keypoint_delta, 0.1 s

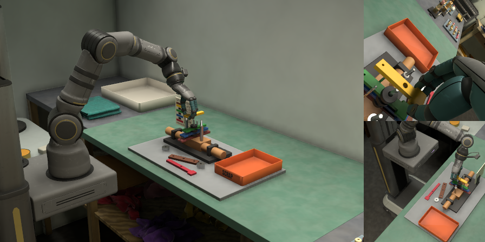R 17 557 1584, 0 100 0, 62 0 -78, 21, tips 13 23 104, 21 56 106, 6 56 105. Base. Camera 711, 0 34 94, 100 1 0

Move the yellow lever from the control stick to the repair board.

R501497500508499488490499511t502521493i498489496m499490496 B500500500
